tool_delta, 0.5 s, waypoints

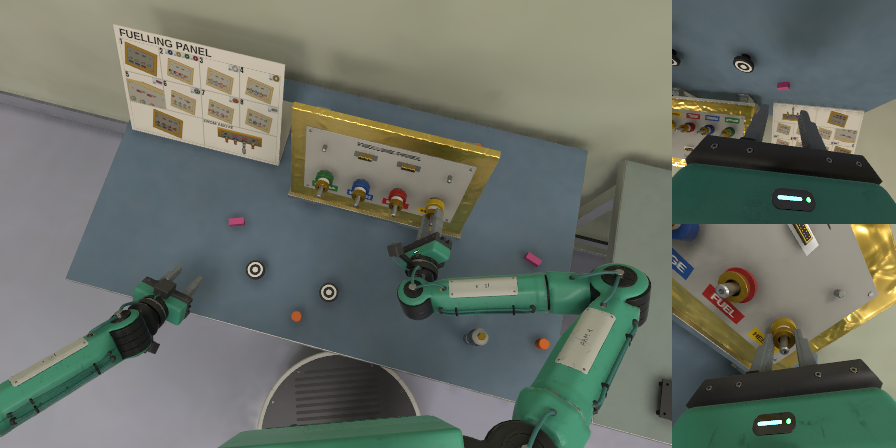R 219 1142 323, 26 30 92, 54 -83 12, 30. L -336 1163 190, 30 71 64, -90 -1 43, 44. Base. Camera 1324, 0 97 26, 100 0 0

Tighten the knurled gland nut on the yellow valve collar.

R500498500501500580470 L500500500 B500500500
